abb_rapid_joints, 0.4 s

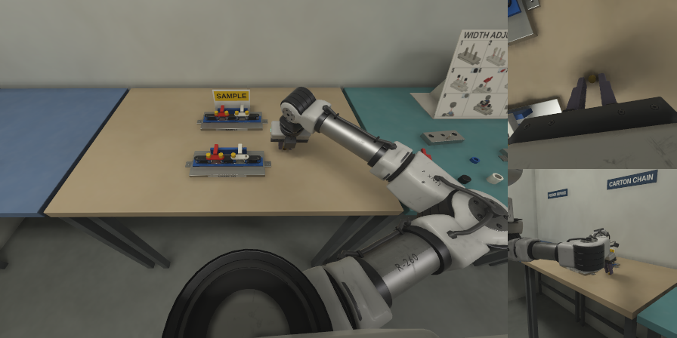R joints 77 90 -85 118 77 -80 -133, 727 -142 21, 34 -4 -94, -10 -99 0, 23. Torso joints 571. Camera 245 -5 506, 62 -4 -78, -6 -100 0
MoveAbsJ [76.9,89.9,-85.4,117.9,77.0,-80.4,-132.5], vmax, fine, tool0;
g_MoveTo 23.5;
Set_torso [571.1];

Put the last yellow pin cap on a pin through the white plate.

MoveAbsJ [76.9,89.4,-86.0,118.0,76.3,-80.1,-132.3], vmax, fine, tool0;
g_MoveTo 0.5;
